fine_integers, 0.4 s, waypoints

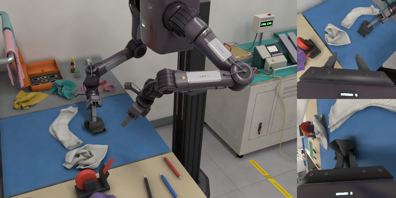R 416 -55 806, 22 70 -68, 9 -71 -70, 16. L 343 250 976, 40 -40 -82, -71 -71 0, 59. Base. Camera 734 1334 1744, -36 -79 -50, -91 41 -1
41626,-5470,80554,-23382,28,-3080,1553,34299,24994,97630,25865,-10687,8106,5889,0,0,0

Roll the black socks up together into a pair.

41830,-7323,80768,-23577,41,-3215,1108,34317,25015,97609,25863,-10687,8108,5889,1,0,1
